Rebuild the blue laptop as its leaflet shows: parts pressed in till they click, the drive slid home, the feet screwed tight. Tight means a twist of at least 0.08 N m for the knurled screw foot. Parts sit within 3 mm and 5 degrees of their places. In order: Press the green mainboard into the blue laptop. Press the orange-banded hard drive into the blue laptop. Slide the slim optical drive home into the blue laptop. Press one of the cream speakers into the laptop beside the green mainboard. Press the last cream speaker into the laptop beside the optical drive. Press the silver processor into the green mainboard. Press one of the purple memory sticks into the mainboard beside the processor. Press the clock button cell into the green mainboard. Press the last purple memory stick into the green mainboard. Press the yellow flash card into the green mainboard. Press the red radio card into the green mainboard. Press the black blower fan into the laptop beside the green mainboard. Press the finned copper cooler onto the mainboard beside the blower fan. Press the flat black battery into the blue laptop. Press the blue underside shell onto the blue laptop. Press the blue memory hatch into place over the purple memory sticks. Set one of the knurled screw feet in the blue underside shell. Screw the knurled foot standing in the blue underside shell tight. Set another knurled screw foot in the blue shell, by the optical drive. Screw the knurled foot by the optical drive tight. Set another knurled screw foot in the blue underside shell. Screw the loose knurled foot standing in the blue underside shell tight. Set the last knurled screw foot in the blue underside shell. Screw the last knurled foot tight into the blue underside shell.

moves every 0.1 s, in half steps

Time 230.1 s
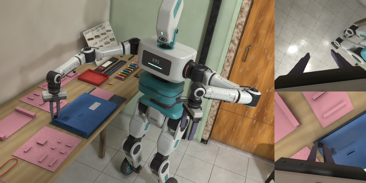C530 R406760601500600500594500533022e443684665 L590728550499600500473499596094e664671563

R501498498500606500500
R501500498500582500500
R498500499500540500500
R500500500500512500500
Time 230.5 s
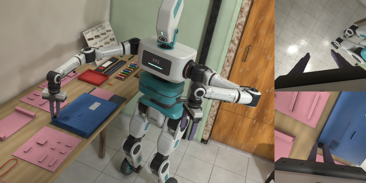C530 R406759601500600500599500487021e443684665 L590728550499600500473499596094e664671563

hold
hold
R500500500500500500515
R500500500500500500508
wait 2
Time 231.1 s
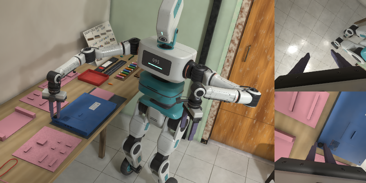C530 R406759601500600500599500487029e443684665 L590728550499600500473499596094e664671563

R500500500
hold
R500500500500476500500
R500500500500432500500
R500500500500400500500
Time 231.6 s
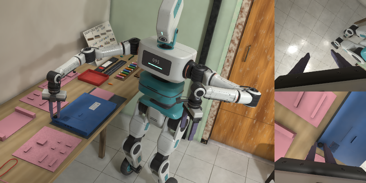C530 R406759601500600500599500510029e443684665 L590728550499600500473499596094e664671563

R500500500500390500500
R500500500500390500500
R500500500500390500500
R500500500500390500500
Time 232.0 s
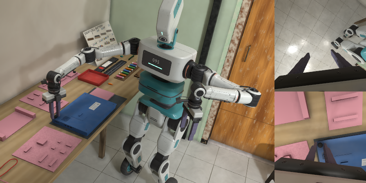C530 R406759601500600500559500580029e443683665 L590728550499600500473499596094e664671563

R500500500500390500500
R500500500500396500500
R500500500500406500500
R501500498500432500500
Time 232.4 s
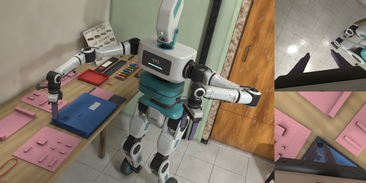C530 R406760601500600501486499599029e443683665 L590728550499600500473499596094e664671563

R501500498498468499500
hold
hold
hold
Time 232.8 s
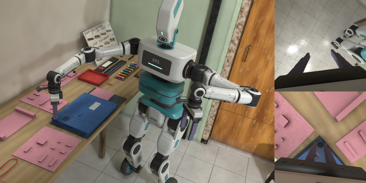C530 R406759600500600500472500596029e443683665 L590728550499600500473499596094e664671563

R500500500499502502481
hold
R499500502500500500500
hold
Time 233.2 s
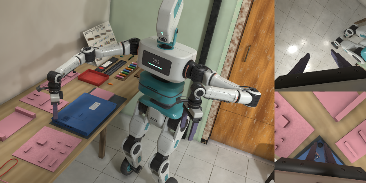C530 R406759601500600500472500596024e443683666 L590728550499600500473499596094e664671563

hold
hold
R500500500500524500500
R500500500500566500500
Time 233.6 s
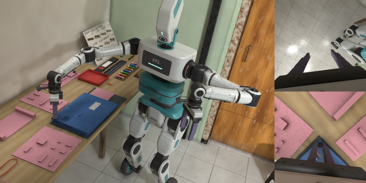C530 R406759601500600500485500599021e443683666 L590728550499600500473499596094e664671563

R498500499500596500500
R500500500500606500500
R500500500500608500500
R500500500500608500500
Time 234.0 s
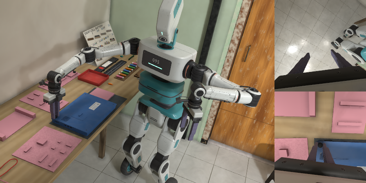C530 R406759601499600500560500580022e443684666 L590728550499600500473499596094e664671563

R500500500501606498500
R500500500500606500500
R501500498500608500500
R501500498500608500500
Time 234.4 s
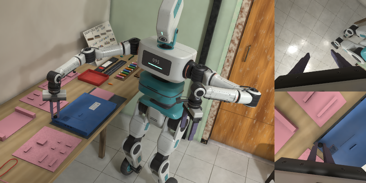C530 R406759601500600500599500513022e443684665 L590728550499600500473499596094e664671563

R500500500500584500500
R500500500500540500500
hold
R500500500500502500500
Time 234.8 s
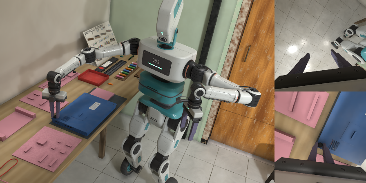C530 R406759601500600500599500486021e443684665 L590728550499600500473499596094e664671563

hold
hold
R500500500500500500515
R500500500500500500508
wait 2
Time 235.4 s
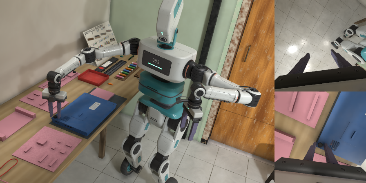C530 R406759601500600500599500486036e443684665 L590728550499600500473499596094e664671563

hold
hold
hold
hold
R500490500e498488499
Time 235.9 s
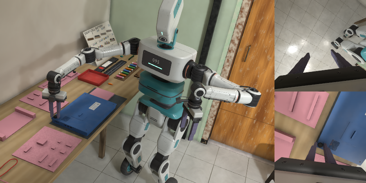C530 R406759601500600500599500486029e443684665 L590728550499600500473499596094e664671563

R500478500
R500470500
R500468500
R500470500
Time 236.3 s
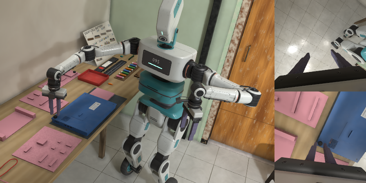C530 R406754600500600500599500486029e442681666 L590728550499600500473499596094e664671563

R499476502
hold
R500496500
hold
hold
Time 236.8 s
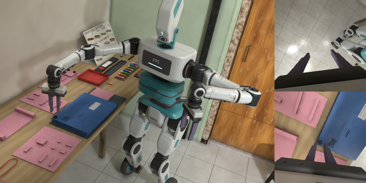C530 R406750601500600500599500486029e442679666 L590728550499600500473499596094e664671563

B500500495
B500500482
B500500464
R497502503 L498500501 B500500449
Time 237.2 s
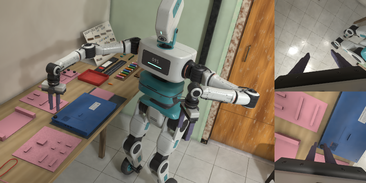C530 R403750610500600500598500480029e442679673 L583728549499600501478499598094e658671558

R497502503500502500500 B500500441
R499500504 L498500499 B500500441
B500500448
B500500461
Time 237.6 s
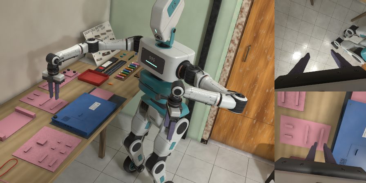C530 R395750640500600500593500463029e445679696 L563728548499600501495499600094e638671544

R501500496 B500500479
R502500494 L502500501
L504500499
hold
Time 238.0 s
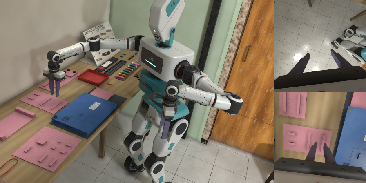C530 R395750646500600500591500460029e447679699 L559728549499600501499499600094e633671542

R499500502500500500500
hold
hold
R499500502500498500500
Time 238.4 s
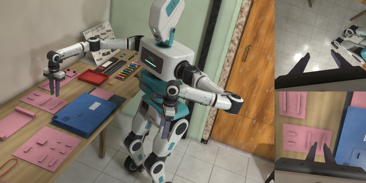C530 R394750646500600500591500460029e447679700 L559728549499600501499499600094e634671542

R501500511500490500500
R502500523500478500503
R504500538500464500500
R505500551500452500500
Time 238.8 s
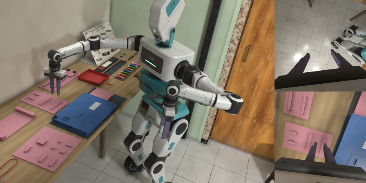C530 R395750651500600500597500475032e446679705 L559728549499600501499499600094e634671542

R507500566500438500500
R508500577500426500500
R509500581501422498500
R508500583501420498500
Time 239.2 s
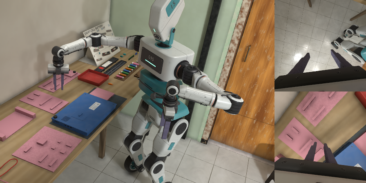C530 R397750667499600500596501527032e448679722 L559728549499600501499499600094e634671542

R508500583500418500500
R508500585500418500500
R508500585501418498500
R508500585501418498500
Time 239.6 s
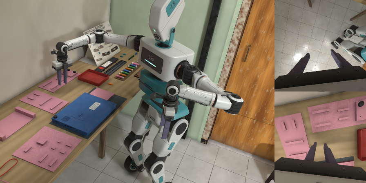C530 R398750685499600500562501578032e453678738 L559728549499600501499499600094e634671542

R508500583500418500500
R508500583500418500500
R508500585500418500500
R508500585500418500500
